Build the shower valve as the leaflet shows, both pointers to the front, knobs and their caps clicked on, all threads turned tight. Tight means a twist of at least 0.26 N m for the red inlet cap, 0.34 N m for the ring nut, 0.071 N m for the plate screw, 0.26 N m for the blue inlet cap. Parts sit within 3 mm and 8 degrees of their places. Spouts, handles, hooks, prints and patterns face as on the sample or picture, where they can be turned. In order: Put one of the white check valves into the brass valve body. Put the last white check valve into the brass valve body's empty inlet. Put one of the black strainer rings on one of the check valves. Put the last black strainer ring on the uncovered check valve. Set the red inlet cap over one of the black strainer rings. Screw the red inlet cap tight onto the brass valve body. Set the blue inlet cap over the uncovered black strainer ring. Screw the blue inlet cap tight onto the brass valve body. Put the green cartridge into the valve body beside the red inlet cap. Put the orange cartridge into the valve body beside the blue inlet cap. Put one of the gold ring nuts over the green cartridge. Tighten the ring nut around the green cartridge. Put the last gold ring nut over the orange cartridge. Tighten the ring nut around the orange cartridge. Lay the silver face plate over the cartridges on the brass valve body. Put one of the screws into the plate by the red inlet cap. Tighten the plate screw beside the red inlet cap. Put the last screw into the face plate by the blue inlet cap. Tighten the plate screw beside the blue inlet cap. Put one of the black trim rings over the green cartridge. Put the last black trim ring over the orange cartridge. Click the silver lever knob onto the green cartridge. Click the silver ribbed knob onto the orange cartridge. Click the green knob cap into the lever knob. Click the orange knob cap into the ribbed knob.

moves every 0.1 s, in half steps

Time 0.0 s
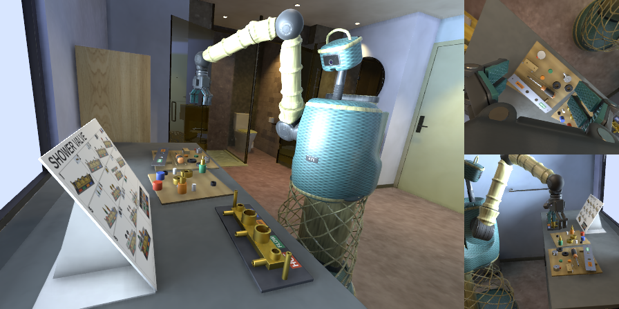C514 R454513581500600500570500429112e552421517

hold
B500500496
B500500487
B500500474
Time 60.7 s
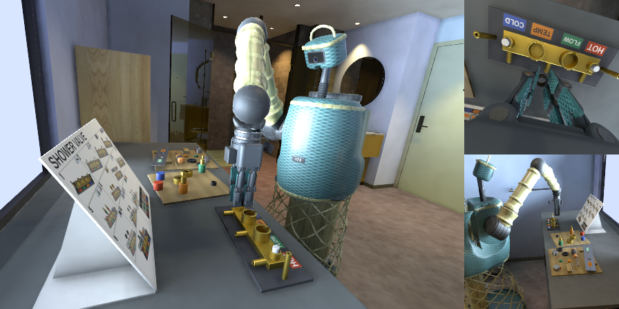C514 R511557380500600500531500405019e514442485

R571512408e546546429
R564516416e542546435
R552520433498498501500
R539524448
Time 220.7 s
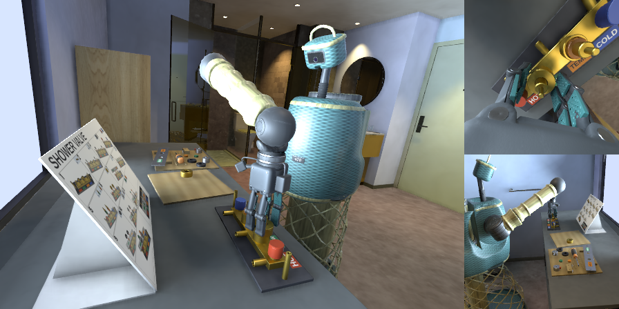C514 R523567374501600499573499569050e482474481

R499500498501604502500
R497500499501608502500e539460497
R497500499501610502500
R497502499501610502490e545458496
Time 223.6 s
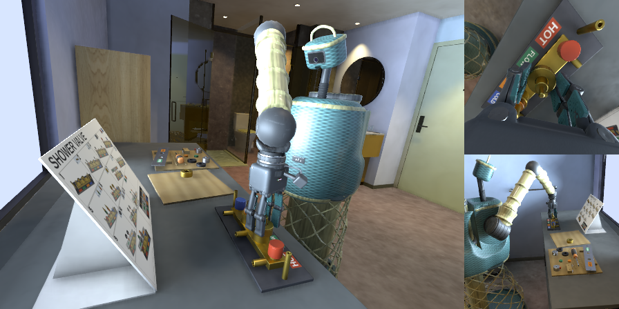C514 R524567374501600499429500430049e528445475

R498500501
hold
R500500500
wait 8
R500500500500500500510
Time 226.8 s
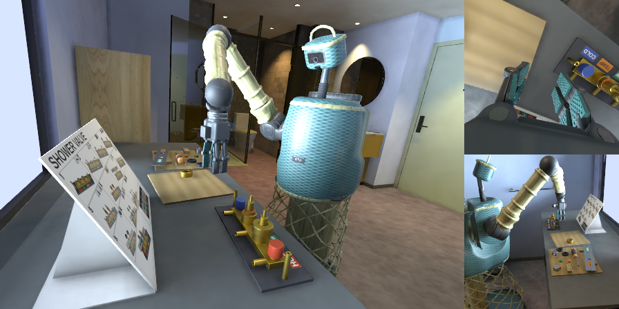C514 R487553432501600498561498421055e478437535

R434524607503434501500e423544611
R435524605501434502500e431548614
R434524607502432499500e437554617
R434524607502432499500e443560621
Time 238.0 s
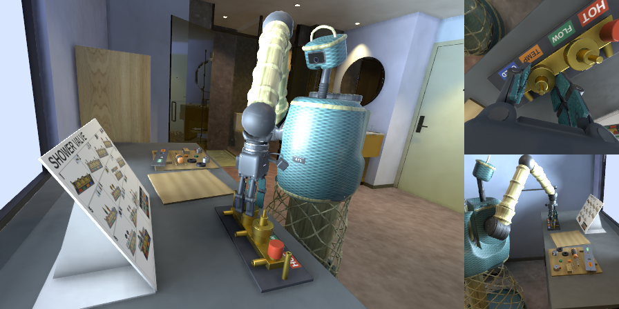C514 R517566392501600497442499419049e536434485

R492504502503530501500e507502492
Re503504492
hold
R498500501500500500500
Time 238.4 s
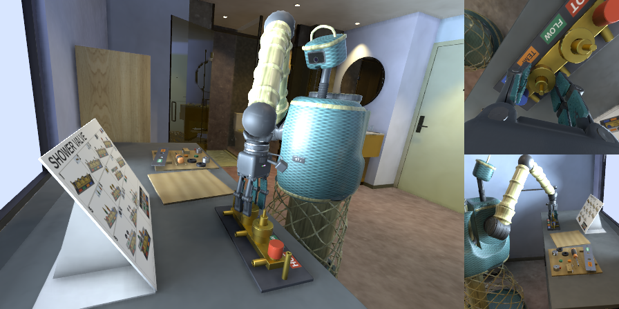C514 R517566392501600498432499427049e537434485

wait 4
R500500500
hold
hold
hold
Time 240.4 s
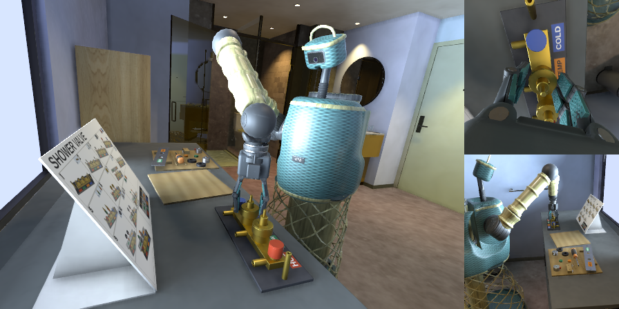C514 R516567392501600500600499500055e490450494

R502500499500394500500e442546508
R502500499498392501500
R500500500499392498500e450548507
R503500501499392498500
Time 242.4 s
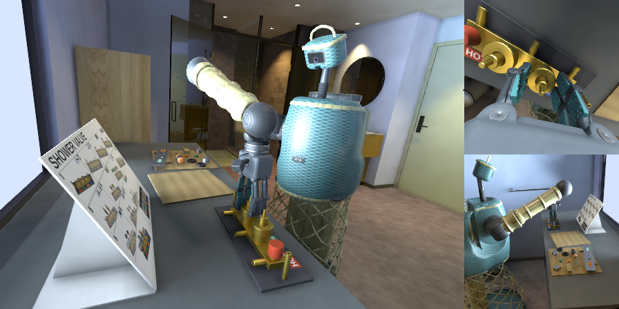C514 R516567392501600500455501590049e466477496

R500500500501606502500e526460499
R500500500501608502492
R498502501503608501500e531458496
R498502501503608501500
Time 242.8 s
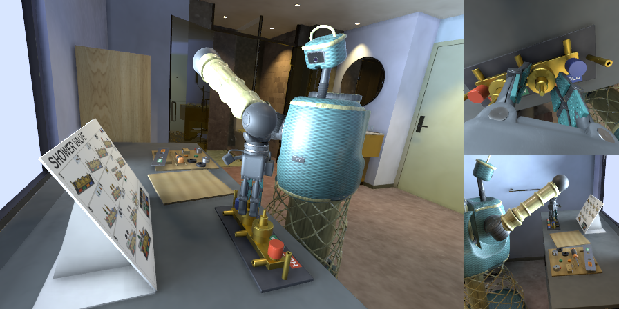C514 R516566392501600499535501594049e472468496

R498502501503608501500e538458495
R498502501503608501500
R498502501504608500500e547456491
R498502501504608500500
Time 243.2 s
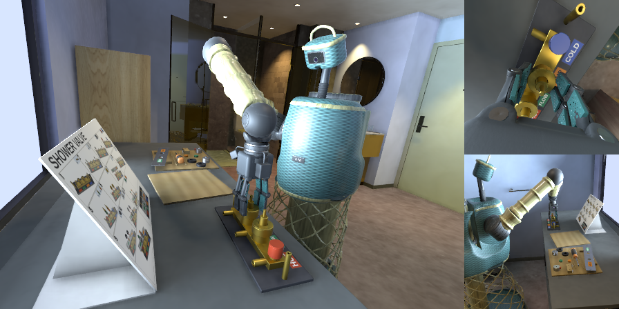C514 R517566392501600499593499537049e481458495

R498502501503610501500e553456490
R496502502503610501500
R496504502503608501500
R496504502503608501500e567458487
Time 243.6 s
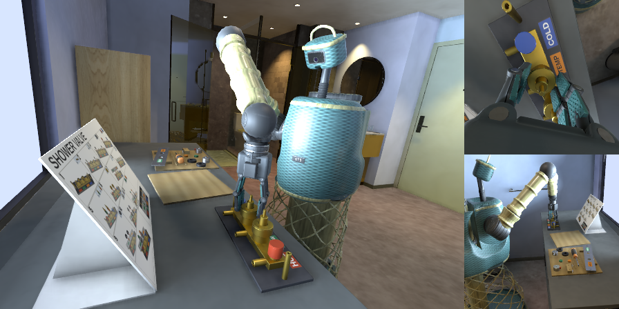C514 R517566392502600498590498457049e494448494

R496504502503610501500
R495504503503610501500e576464483
R495504503504610503500
R495504503504608503500e586470481
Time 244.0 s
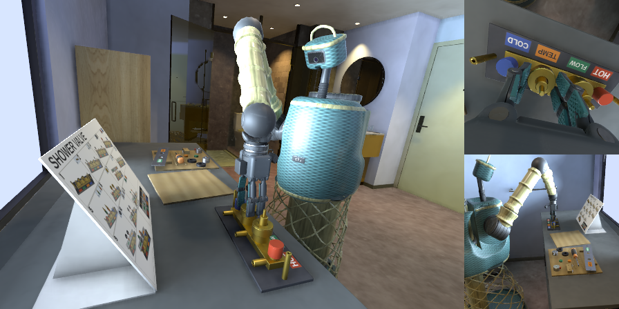C514 R517566392502600498528497404049e509440491

R495504503504608503500
R493504503504610505500e592480475
R493504503506608504500
R493504503505606502500
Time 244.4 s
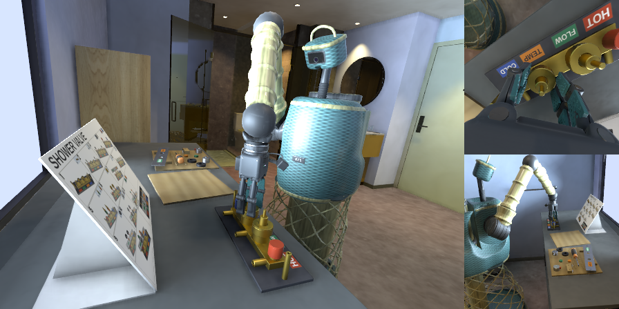C514 R517566392502600497448499414049e527435487

R493504503504572503500
hold
R493504503504504503500
hold
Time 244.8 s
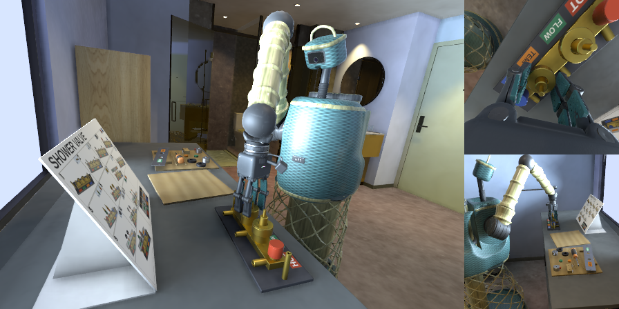C514 R517566392501600498431499428049e536434485

R500500500500500500500
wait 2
R498500501
R500500500500500500500
hold
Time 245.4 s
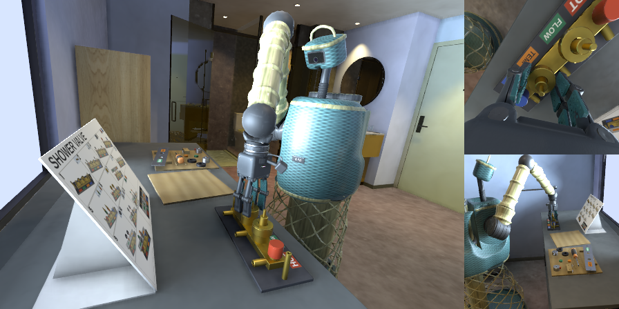C514 R517566392501600498430499429049e537434485

hold
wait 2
R496502502503450501510
R493504503503404501506
R495504503500392500500e409514519
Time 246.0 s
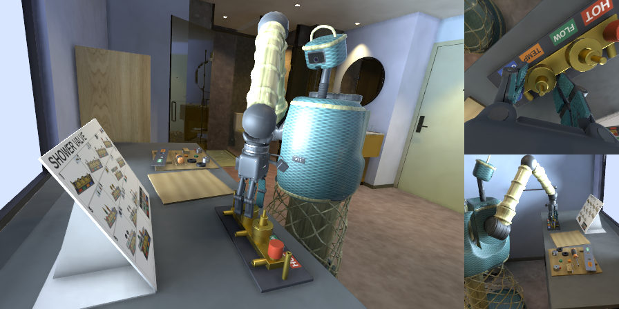C514 R517567392501600499459499409059e529435486

R500500500499390498500
R502498499499390498500
R502500499500392500500e416528519
R502500499500392500500
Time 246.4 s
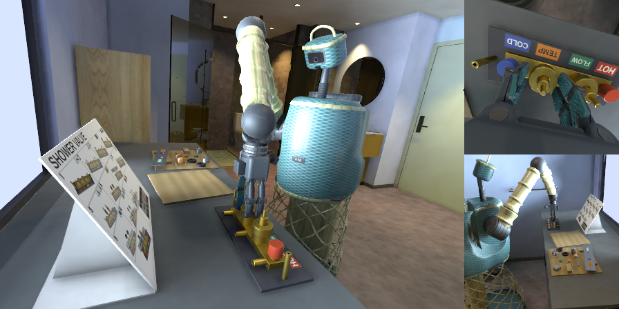C514 R516567392501600499541499409055e510440490

R502498499499392498500
R503498501499392498500e421540516
R501500502499392498500
R500500500499390498500
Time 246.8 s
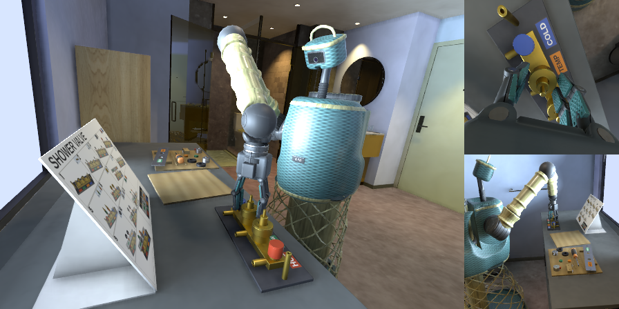C514 R516567393501600499595499469055e493448493

R502500499499390498500e437548508
R502500499500392500500
R500500500498392501500e445550506
R502500499499390498500
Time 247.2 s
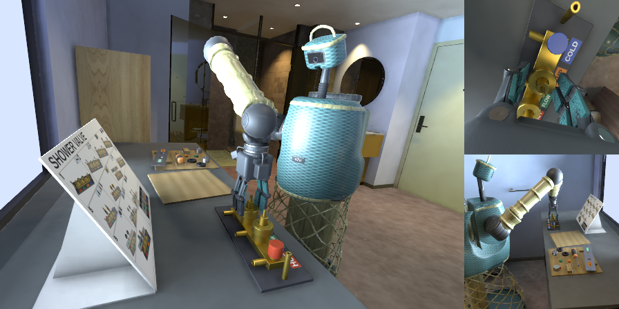C514 R516567392501600499587500549055e480459495

R502500499499392498500
R502500499500392500500e461546503
R502498499500392500500
R500500500499392498500e466544503
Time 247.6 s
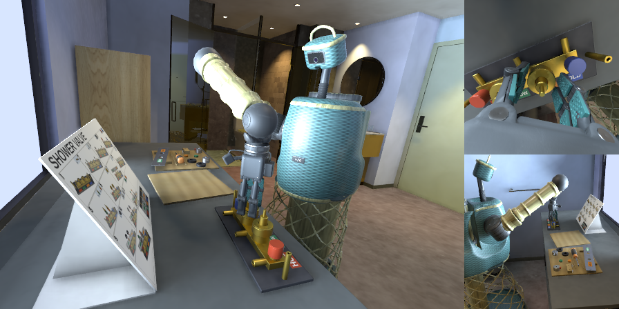C514 R516567392501600500522500598055e472469496

R500500500499392498500e466544503
R503500501498392501500
R502500499498396501500e476540501
R502500499500396500500
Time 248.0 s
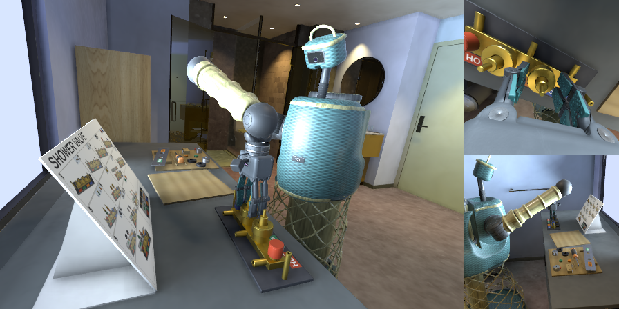C514 R516567393500600499444501583055e465478496

R500500500500400500500e480538501
R502500499500432500500
R503500501500474500500
R500498500500496500500
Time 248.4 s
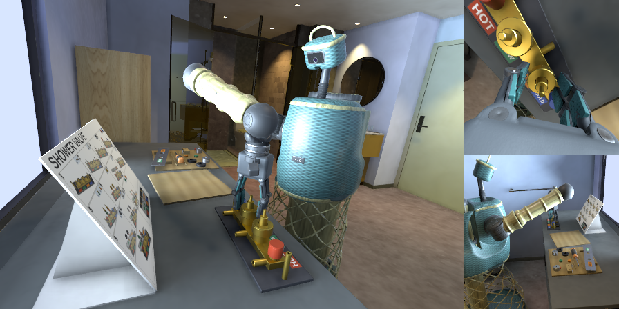C514 R516567392500600500411500546055e463483496

R500500500
R500500500500504500488
R500500500500536500500
R500500500500576500500e513474500
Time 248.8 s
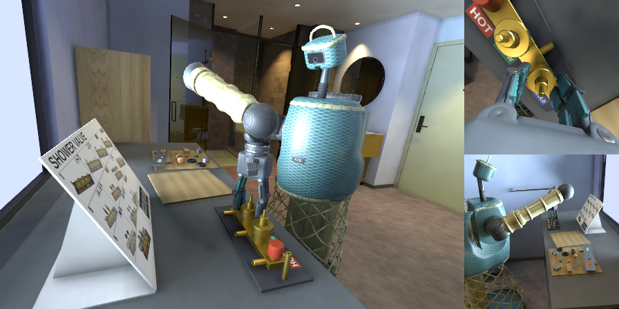C514 R516567392500600499416500555049e463482496

R500500500500598500500
R500500500500604500500e521464498
R500500500502606499492
R500500500502608499500e526460499
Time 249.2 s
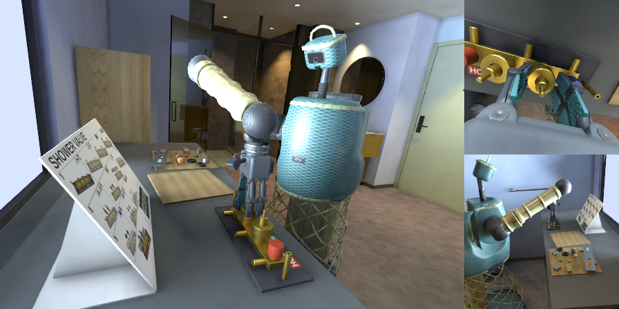C514 R516567392501600499479501598049e468474496

R500500500501608502500e530460497
R500502500503608501500
R500502500503610501500e539454494
R500502500503610501500
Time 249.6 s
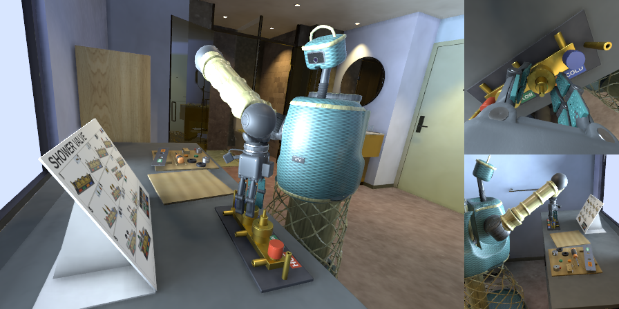C514 R516567393501600499558500581049e475464496

R498502501503608501500e545456492
R498502501503610501500
R498502501504610500500e553456490
R498502501503608501500
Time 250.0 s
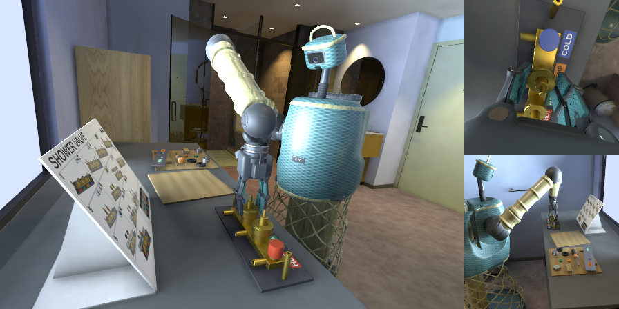C514 R517567392502600499599499511049e485454495

R498502501503608501500e559458489
R496502502503608501500
R496504500503608501500e571458486
R496504502504610503500
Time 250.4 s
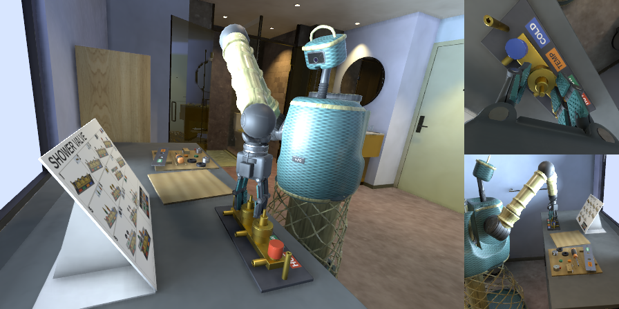C514 R517567392503600498576497435049e499445493

R495504503504610503500e583462482
R493504503504608505500
R495504503504608505500e591472476
R495504503504608505500
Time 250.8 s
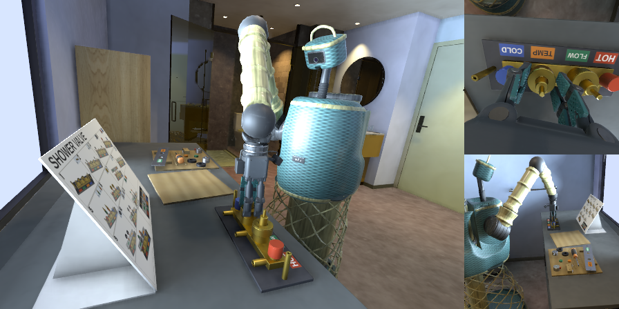C514 R517567392502600497503497400049e516437490

R493504503506610504500e592484475
R491504504505610502500
R492504502505580502500
R492504502504534503500
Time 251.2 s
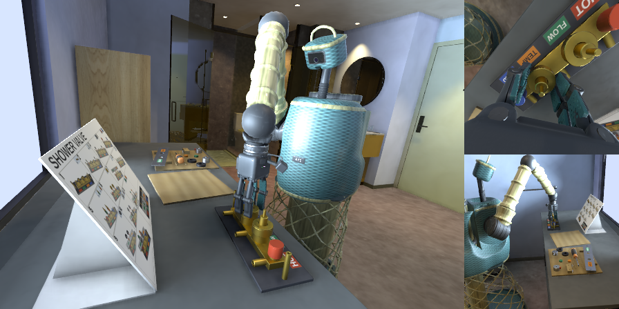C514 R517567392501600497434499425049e533434486

R491504504504508503500
R493504503
R498500501500500500500
hold
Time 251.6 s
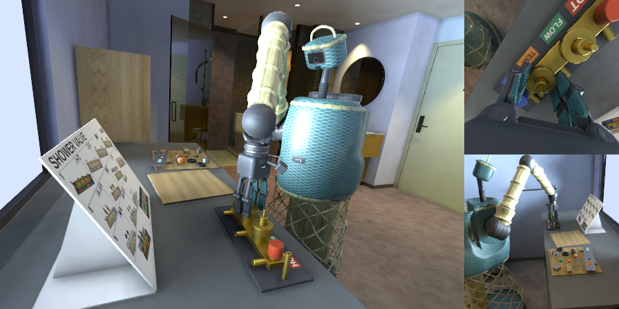C514 R517567392501600498431499428049e535434485

hold
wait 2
R500500500500500500500
hold
hold
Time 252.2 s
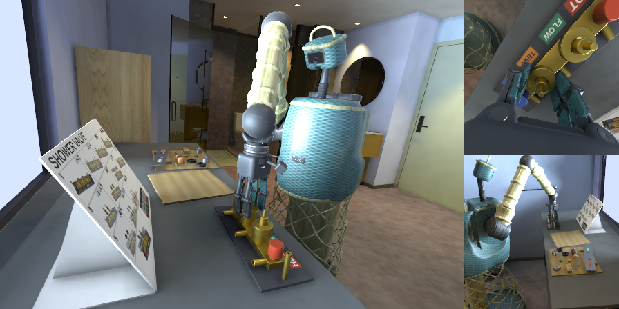C514 R517567392501600497430499429049e535434485

hold
R500500500500500500500
hold
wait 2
R496502502504448503510
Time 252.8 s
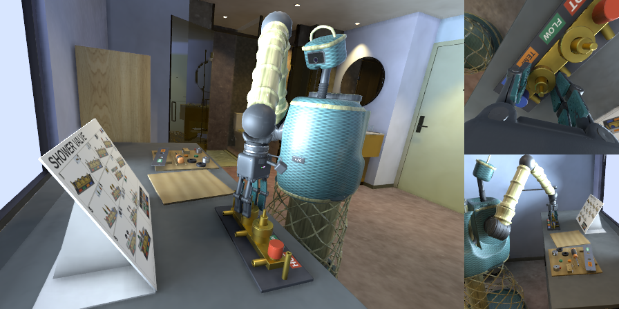C514 R517567392502600497430499429049e535434485

R493502503504400503506
R495502503500388500500e406516521
R500502500499390498500
R502500499499390498500
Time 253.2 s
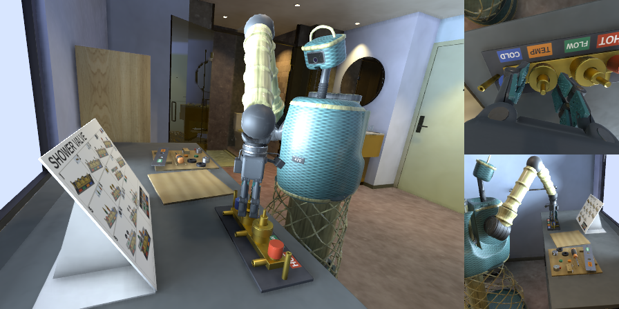C514 R516567393501600499501499400055e518437489

R504500498499390498500e413530518
R503500501499392498500
R500500500500392500500e421538516
R503500501500390500500
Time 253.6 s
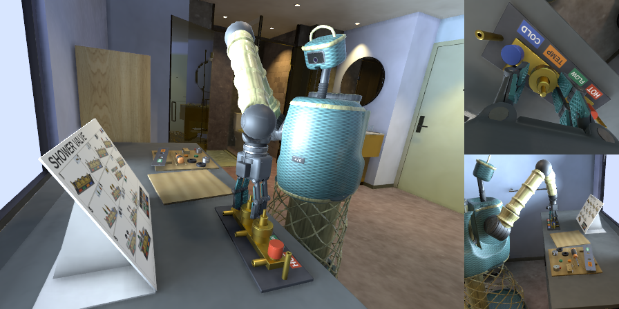C514 R516567392501600499575499434055e500445492

R501500502499392498500
R500498500499392498500e432546511
R502498499500390500500
R502500499500390500500e442550508
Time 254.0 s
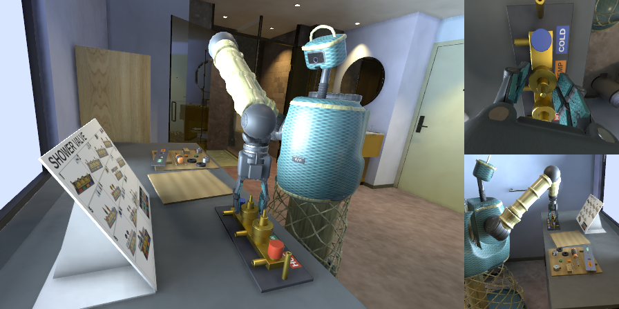C514 R516567393501600499600499501055e485454494

R502500499499392498500
R500500500499392498500
R500500500499390498500e457548503
R504500498500390500500e459550502
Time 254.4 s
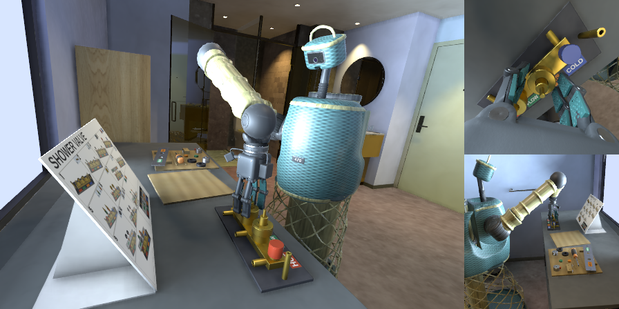C514 R516567393501600500558499581055e475465496

R502500499498392501500
R502500499499392498500e468544502
R502498499499390498500
R500500500500392500500e472542502
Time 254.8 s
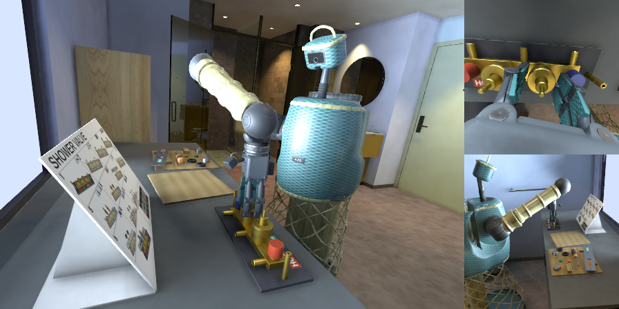C514 R516567392501600500478500598055e467475496

R500500500498396501500
R502500499500398500500e479538502
R503500501500398500500
R502500499500432500500
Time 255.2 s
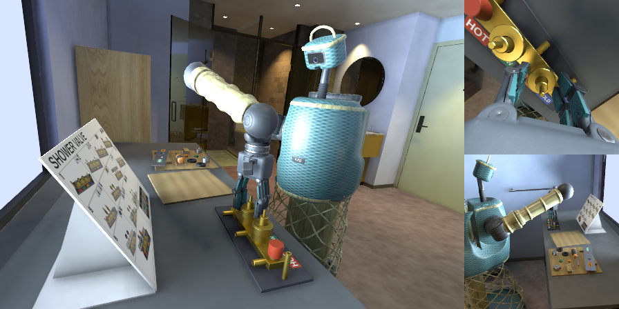C514 R516567392500600500415500553055e463483496

R500500500500474500500
hold
R500500500
R500500500500504500488
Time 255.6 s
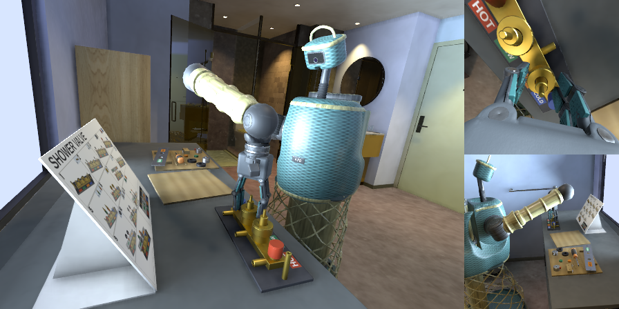C514 R516567393500600500410500543055e462484496

R500500500500536500500e503494501
R500500500500578500500
R500500500500600500500e516468501
R500500500500604500500
